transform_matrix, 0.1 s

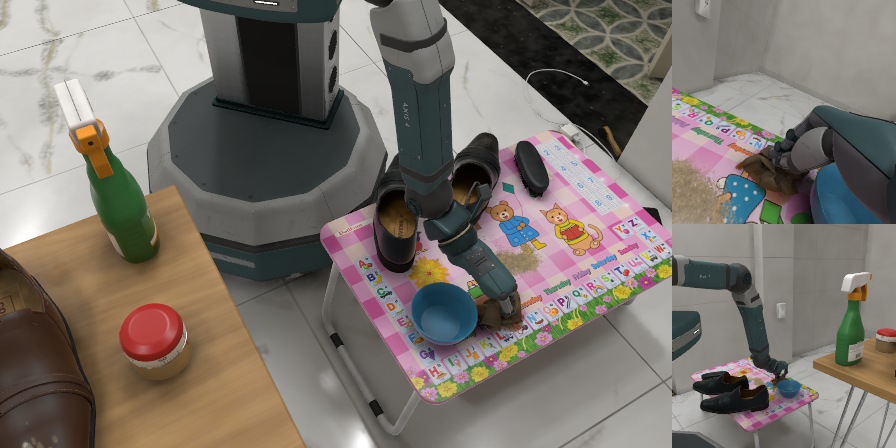R 337 570 321, -9 40 -91, 75 63 21, 0, tips 13 41 125, 25 45 124, 4 50 125. Camera 893 430 1202, -57 -17 -80, -28 96 0
matrix: -0.659 0.747 -0.087 0.337 0.663 0.632 0.401 0.570 0.354 0.207 -0.912 0.321; gripper: 0.000; thumb: 0.013 0.041 0.125; index: 0.025 0.045 0.124; middle: 0.004 0.050 0.125

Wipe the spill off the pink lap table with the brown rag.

matrix: -0.664 0.743 -0.087 0.343 0.660 0.637 0.399 0.580 0.352 0.207 -0.913 0.303; thumb: 0.017 0.063 0.115; index: 0.020 0.036 0.120; middle: 0.005 0.044 0.122
